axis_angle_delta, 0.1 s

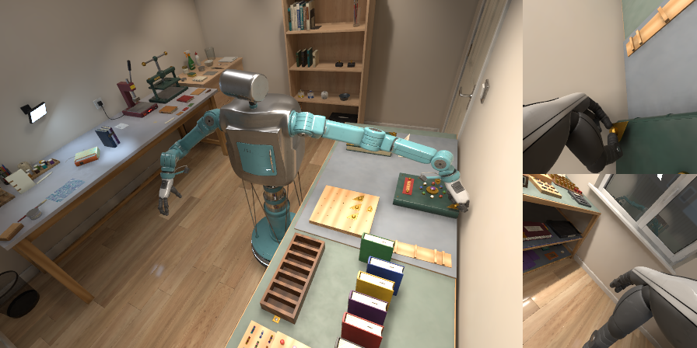R 465 -326 128, 0 0 -100, 100 0 0, 96, tips 15 -12 123, 21 106 124, 4 106 125. L 119 896 67, -25 25 -94, -81 -58 6, 3, tips 17 -33 107, 19 -58 109, 7 -44 67. Base. Camera 1102 554 1014, -67 -38 -63, -37 92 -15

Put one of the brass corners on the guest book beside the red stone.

right position: 0.0 0.0 0.0
left position: -0.2 0.0 -0.7; rotation: -0.65 0.39 0.65 1.0; gripper: 0.0; thumb: 0.0 -0.2 -0.1; index: 0.1 0.4 -0.2; middle: 0.0 0.0 0.0
base: 0.0 0.0 0.0
